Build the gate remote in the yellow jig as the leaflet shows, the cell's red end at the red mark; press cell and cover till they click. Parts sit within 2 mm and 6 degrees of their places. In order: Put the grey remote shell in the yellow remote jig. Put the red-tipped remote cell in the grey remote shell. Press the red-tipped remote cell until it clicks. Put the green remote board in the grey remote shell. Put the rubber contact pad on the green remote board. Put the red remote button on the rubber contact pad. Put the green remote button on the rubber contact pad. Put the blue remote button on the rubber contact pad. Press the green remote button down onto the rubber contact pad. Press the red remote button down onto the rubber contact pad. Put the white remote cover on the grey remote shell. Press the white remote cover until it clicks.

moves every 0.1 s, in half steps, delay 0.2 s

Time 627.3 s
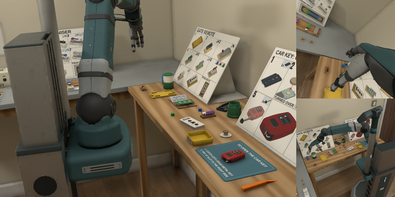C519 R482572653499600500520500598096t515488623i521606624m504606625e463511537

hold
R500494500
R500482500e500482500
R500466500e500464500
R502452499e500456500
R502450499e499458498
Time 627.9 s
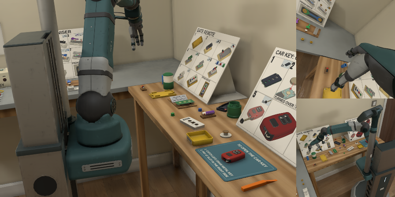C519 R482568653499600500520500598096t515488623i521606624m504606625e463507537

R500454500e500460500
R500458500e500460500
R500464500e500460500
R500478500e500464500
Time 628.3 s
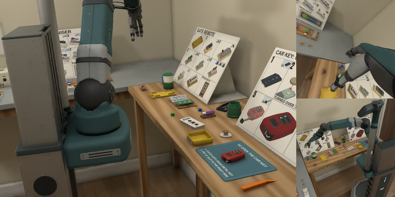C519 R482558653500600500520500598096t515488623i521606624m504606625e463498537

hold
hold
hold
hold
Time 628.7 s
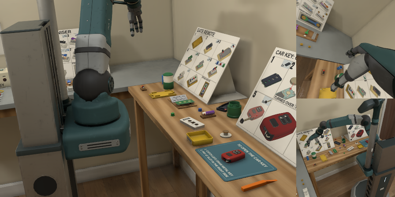C519 R482555653499600500520500598096t515488623i521606624m504606625e463494537

hold
R518500493500504500500
R538500486500508500500
R558502479500510500500
R573504474500514500500
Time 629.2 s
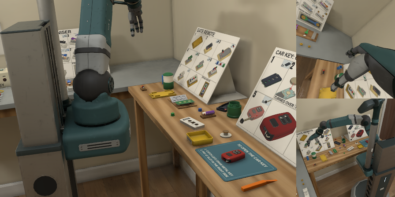C519 R484555652499600500521500598096t515488623i521606624m504606625e464494537

R591504464500518500500
R603506454500520500500
R611506445500522500500
R614508436500524500500
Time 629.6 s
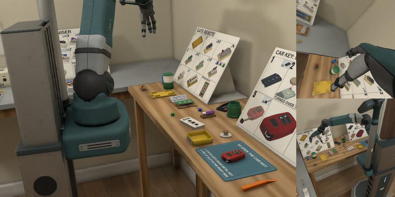C519 R502556646499600500534500594096t515488623i521606624m504606625e468492533

R616508429500524500500
R614508424499524498500
R608508418499524498500
R605508413499524498500
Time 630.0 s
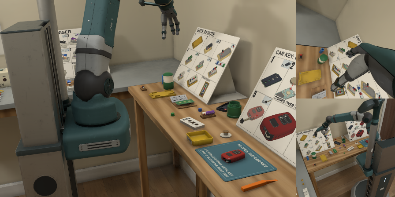C519 R526558632499600500550500587096t515488623i521606624m504606625e473491528

R601508408500524500500
R597508404500526500500
R592510398500526500500
R586508392499526498500
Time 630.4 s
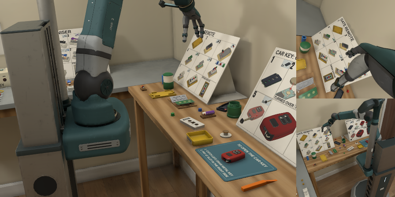C519 R547560614499600500565500576096t515488623i521606624m504606625e476490522

R581510388499524498500
R574510384499526498500
R569510380499526498500
R563510377499526498500
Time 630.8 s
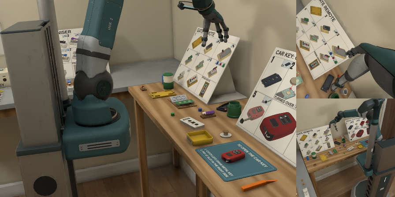C519 R562562594499600501577500563096t515488623i521606624m504606625e477489517

R555510374500526500500
R550510370500526500500
R543510369497526500500
R536512367498526501500
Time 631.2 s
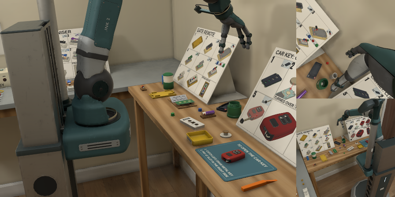C519 R575564569500600501588500547096t515488623i521606624m504606625e477488511

R527510366500528500500
R522510363499528498500
R513512362499528498500
R505512361497528500500
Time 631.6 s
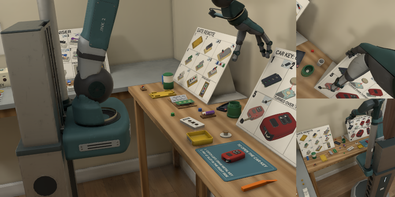C519 R583566542499600501596500527096t515488623i521606624m504606625e476487505

R497512361497528500500
R489512362498528501500
R481512364498528501500
R474514365499528498500
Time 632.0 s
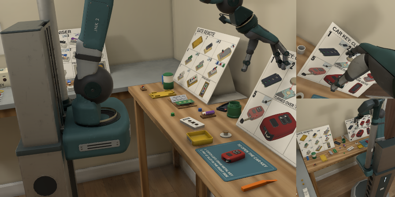C519 R584570510500600501600500504096t515488623i521606624m504606625e472486500

R466514366499530498500
R459512366498530501500
R452512370498530501500
R442514374498530501500
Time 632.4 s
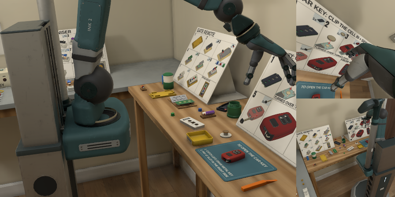C519 R578572482500600501598500482096t515488623i521606624m504606625e468485497

R433514379497530500500
R428514382497530500500
R419514387498532501500
R412516391498532501500
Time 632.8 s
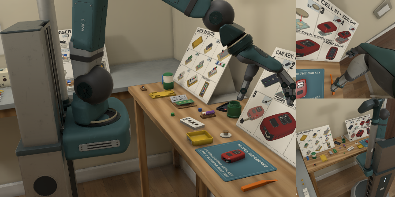C519 R565576457501600501592500460096t515488623i521606624m504606625e463485496

R408516399498532501500
R406514409498530501500
R408514421498528501500
R414512434498526501500
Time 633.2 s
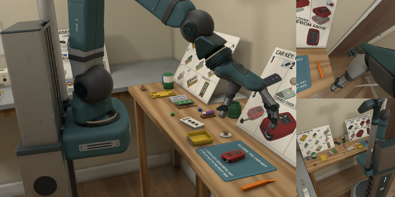C519 R550578438501600501581500441096t515488623i521606624m504606625e460485496

R425510446498522501500
R435508455498518501500
R446506465498514501500
R458506475498510501500
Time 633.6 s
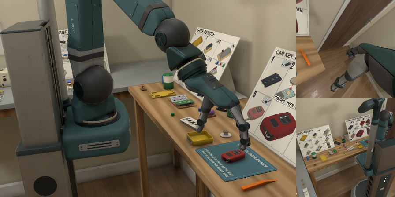C519 R531581423501600501567500426096t515488623i521606624m504606625e457484498

R474502485498506501500
hold
hold
hold
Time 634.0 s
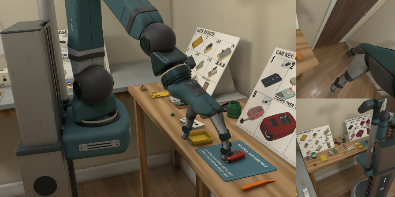C519 R524582419500600500562500421096t515488623i521606624m504606625e456484499

hold
Ri499500500m500493500
Ri497500500m500467494
Ri495500500m501444473
Ri495500500m502447456
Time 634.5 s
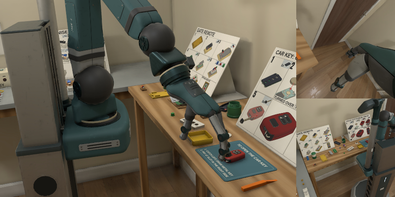C519 R524582419500600500562500422096t515488623i520606624m504596625e456484499

Rm502470459
Rm501490476
Rm500497491
Rm500499494
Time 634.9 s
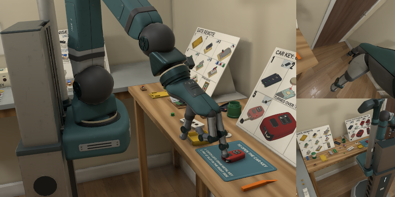C519 R524582419500600500562500422072t515488623i515605624m506544580e456484499

hold
hold
hold
hold
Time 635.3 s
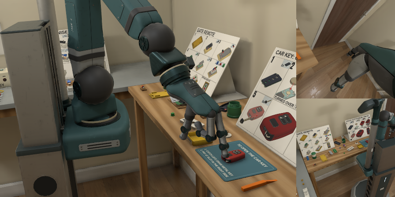C519 R524582419500600500562500422072t515488623i515605624m506543574e456484499

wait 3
B499500504
B498500510
B497500518
B495500524
B494500531
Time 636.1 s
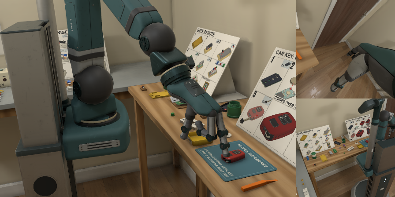C519 R525582421500600500564500423072t515488623i515605624m506543574e455484499

R500500500 B493500537
B491500543
B490500549
R498500501 B489499554
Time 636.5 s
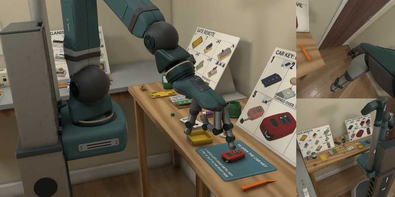C519 R529582427500600500570500428072t515488623i515605624m506543574e453484500

B488499559
B487499563
B486499568
B486499572
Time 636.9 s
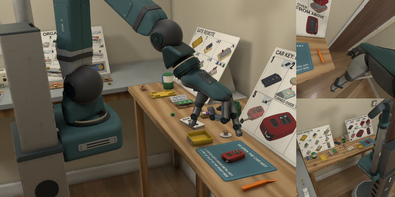C519 R534582442500600500581500441072t515488623i515605624m506543574e447484501

B485499574
R501500502 B484499577
B484499580
B484499582
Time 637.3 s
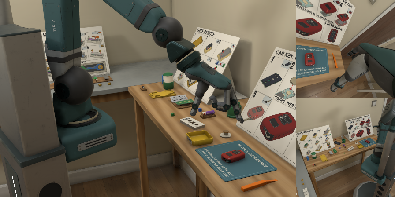C519 R538582462500600500591500460072t515488623i515605624m506543574e440484500

B483499583
B483499583
R500500500500500500500 B483498584
B483498583
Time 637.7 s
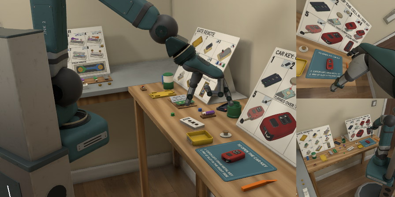C519 R536582485500600500599500484072t515488623i515605624m506543574e432484498

B484498581
B484499579
B484499577
B485499575
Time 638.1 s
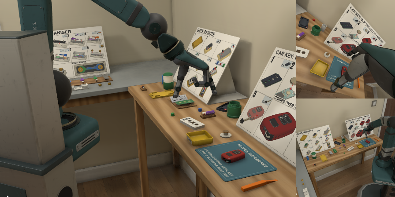C519 R528582510500600500599500512072t515488623i515605624m506543574e424484492

B486499572
B486499568
B487499564
B488499560
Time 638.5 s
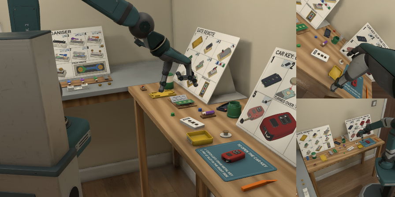C519 R518582525500600500595500532072t515488623i515605624m506543574e420484488

B489499554
R500500500 B490499548
B491499543
B493499537
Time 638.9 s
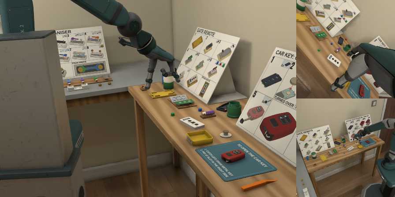C519 R505582539500600500586500550072t515488623i515605624m506543574e416484482

B494499530
R501500502 B495499524
B497499518
R502500499 B498499511
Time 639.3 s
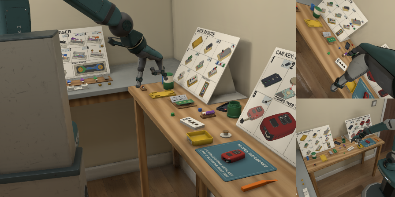C519 R497582545500600500580500559072t515488623i515605624m506543574e415484479

B498499505
B490499501
B475499500
B462500496
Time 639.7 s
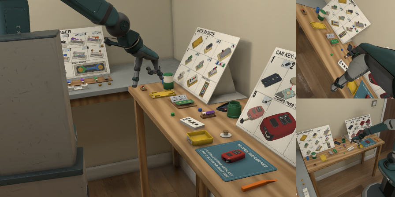C519 R495582546500600500579500562072t515488623i515605624m506543574e415484478

B458500493
B463500495
B477500497
hold
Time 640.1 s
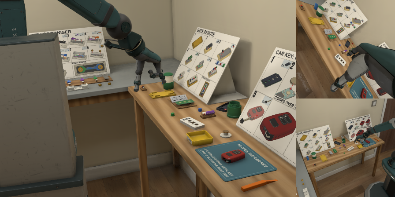C519 R498582530500600500579500562072t515488623i515605624m506543574e418484461

hold
hold
hold
hold
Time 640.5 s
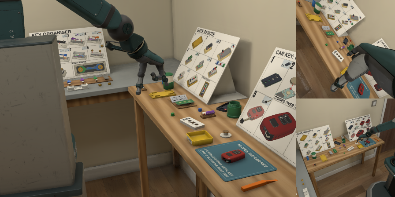C519 R499582526500600500579500561072t515488623i515605624m506543574e418484459

hold
hold
hold
hold
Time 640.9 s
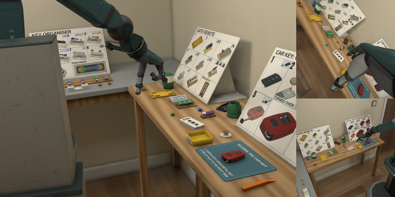C519 R499582526500600500579500561072t515488623i515605624m506543574e418484459

hold
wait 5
R515508511
R531516524500498500500
R544524536499498498500
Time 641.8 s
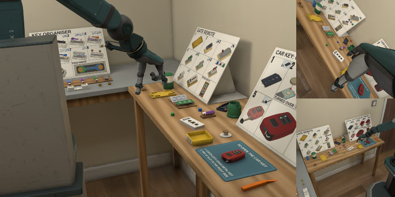C519 R499583527500600500579500561072t515488623i515605624m506543574e420484460

R552530542499498498500
R563536549499496498500
R572542557499496496500
R576544558500496497500
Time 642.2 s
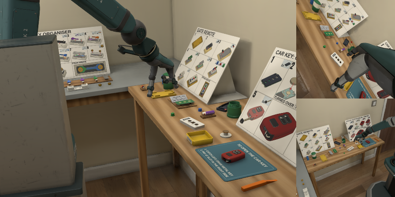C519 R511589536501600499578500563072t515488623i515605624m506543574e433487471

R576542558500496497500
R575542557500496497500
R575542557500496497500
R576542558499496496500
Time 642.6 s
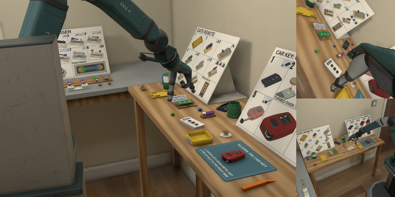C519 R528599549502600497576500565072t515488623i515605624m506543574e450495484

R576540558
R578536560500498497500
R580528560500498497500
R582516562
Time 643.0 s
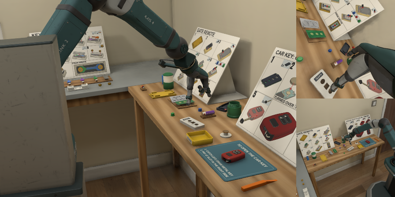C519 R545608562503600496574500567072t515488623i515605624m506543574e465509495

R580506563
R577502563
R572500559
R563504552
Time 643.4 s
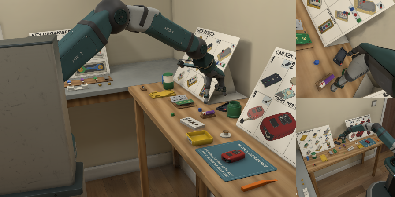C519 R562610575503600495574501567072t515488623i515605624m506543574e476527504

R551508541
R532518525
R515526511
R505518503
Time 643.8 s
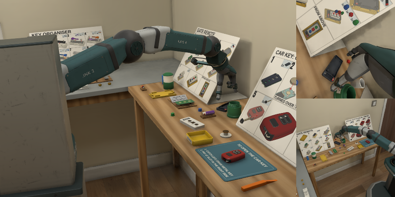C519 R572612584503600496574500567072t515488623i515605624m506543574e482545509

hold
hold
hold
hold
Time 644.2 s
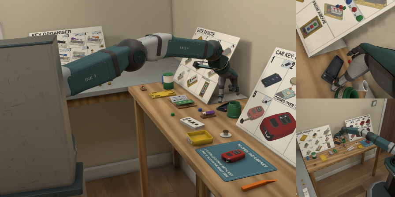C519 R573615584504600496574500567072t515488623i515605624m506543574e483552510

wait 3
R494514505500498500500
R492528509
R494532508500498500500
R497528505
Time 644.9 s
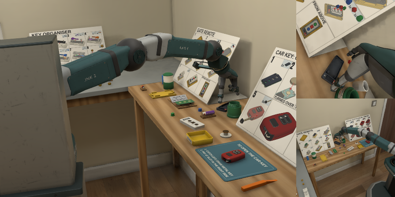C519 R573617585504600496573499568072t515488623i515605624m506543574e483553511

R498524501
R500518500
R500510500
hold
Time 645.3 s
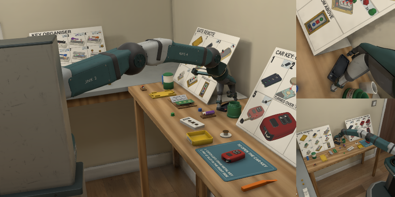C519 R572623586504600496573500568072t515488623i515605624m506543574e483555511

hold
Rt500505501i500493501
hold
Rt500505501i500494501
Rt500505501i500495501
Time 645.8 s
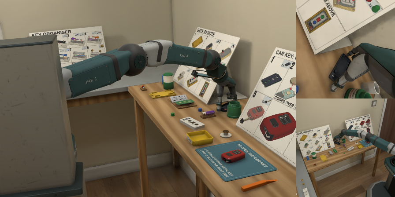C519 R572624586504600496573499568067t515490624i515602625m506543574e483556511

Rt500506502i500494502m500500498
Rm501500497
Rt500506501i500494501
Rt500507501i500493501m500500497
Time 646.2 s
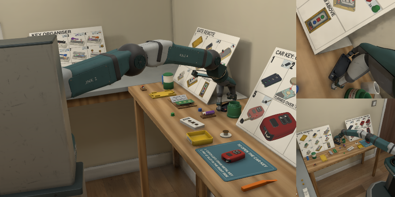C519 R572624586504600496573499568065t515492624i515599625m506543573e483555511

Rt500507501m500500497
R500496500
R500482500m500501498
R499464498
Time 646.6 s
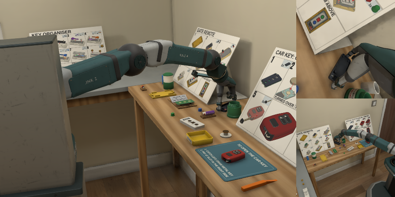C519 R572624586504600496573499568064t515492624i515599625m506543569e483555511

R492448494
R483440486
R461454467
R439474450
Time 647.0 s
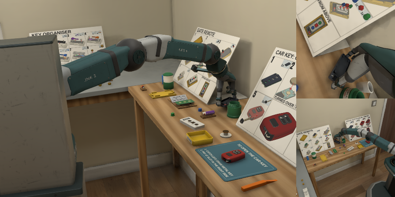C519 R572617586504600496573499568065t515492624i515599625m506544568e482550510

R427488439500500500500
R424498436
R433502428498502501500
R445502418498506501500
